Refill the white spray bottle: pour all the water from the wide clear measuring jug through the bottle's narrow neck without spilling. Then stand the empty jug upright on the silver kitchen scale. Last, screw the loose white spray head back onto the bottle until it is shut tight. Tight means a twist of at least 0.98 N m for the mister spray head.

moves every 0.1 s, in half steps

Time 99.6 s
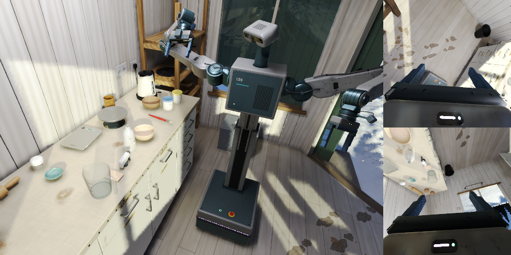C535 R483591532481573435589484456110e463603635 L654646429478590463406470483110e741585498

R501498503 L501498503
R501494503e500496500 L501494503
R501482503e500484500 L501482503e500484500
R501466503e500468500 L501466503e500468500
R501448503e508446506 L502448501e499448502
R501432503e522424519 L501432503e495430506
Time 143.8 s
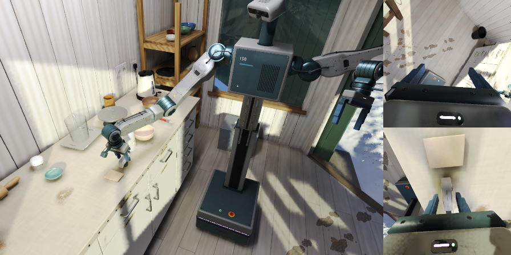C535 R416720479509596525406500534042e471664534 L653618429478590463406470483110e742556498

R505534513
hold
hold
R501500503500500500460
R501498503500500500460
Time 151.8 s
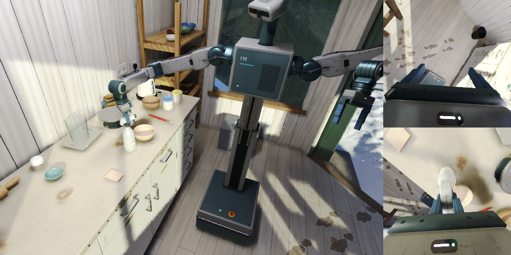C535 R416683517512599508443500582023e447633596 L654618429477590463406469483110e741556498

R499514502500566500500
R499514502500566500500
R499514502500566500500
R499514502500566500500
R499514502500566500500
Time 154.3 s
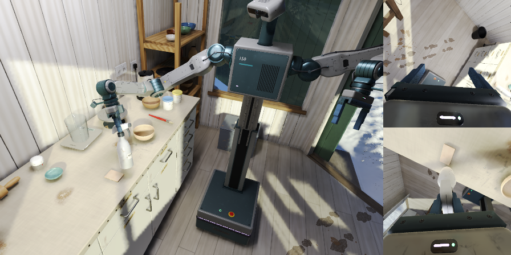C535 R420670474528592472490532594023e453650561 L653618429478590463406470483110e742556498

R552548376489468506500
R561556380493466506500
R567560381495464506500
R577556384495464506500
R585550385497462507500
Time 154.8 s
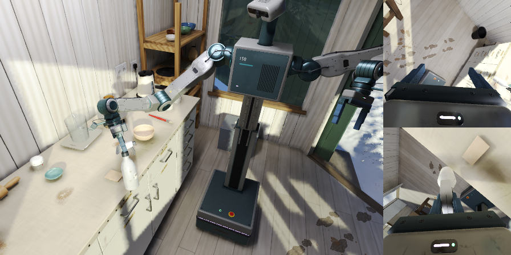C535 R431681450532591474468536588023e465657534 L653618429478590463406470483110e742556499

R594542390497460507500
R600534395498458508500
R607526400498458508500
R612520403500456509500
R617514407499456511500
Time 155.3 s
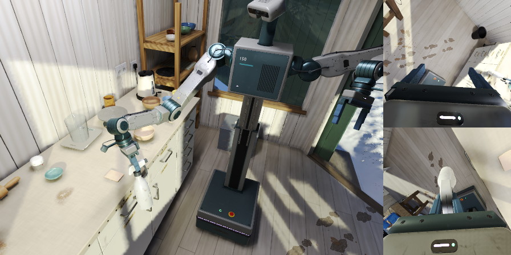C535 R447689430533593481446535577023e480657513 L653618429478590463406470483110e742557499

R621508411499454511500
R623502417499454511500
R625496422500452509500
R630490426501450512500
R632486432501448512500
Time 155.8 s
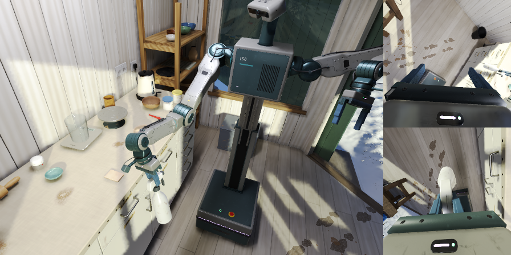C535 R471691412530595492422529556023e496652495 L654618429478590463406470483110e742557499

R634480437500448513500
R634474441502448514500
R633470448502446514500
R633466452502446514500
R635462457502444514500
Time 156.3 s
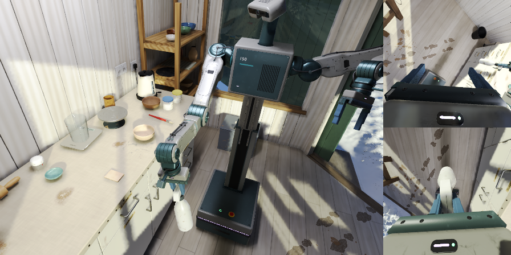C535 R499687398520598504404519522023e515644482 L654618429478590463406470483110e742557499

R637460463501444516500
R636454469500442518500
R636452474502442519500
R636448480504440520500
R629446484504444520500
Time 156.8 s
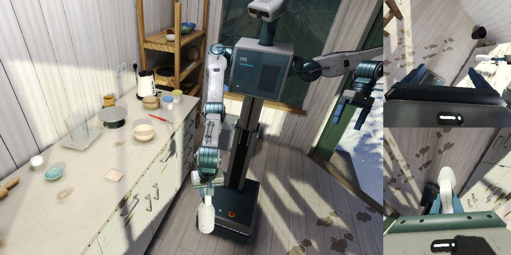C535 R526679391505599512402507484023e534634474 L654618429478590463406470483110e742556499

R595458492502458514500
hold
hold
hold
hold
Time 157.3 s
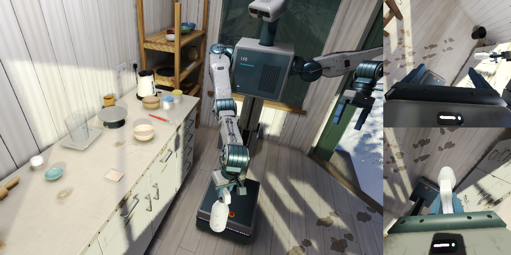C535 R538674389496599513406501466023e542629472 L654618429477590463406469483110e741556499

hold
R500496504499500502500
hold
L500498504
L489502508504498506500
